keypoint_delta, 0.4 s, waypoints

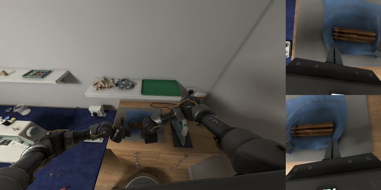R 36 736 325, -4 86 51, 100 0 8, 2. L -124 736 337, 11 86 51, 98 0 -21, 2. Base. Head -5 45. Camera 1644, 0 71 71, 100 0 0

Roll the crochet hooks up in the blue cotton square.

R500475534498515468507515469 L503475532499515471490515473 B500500500
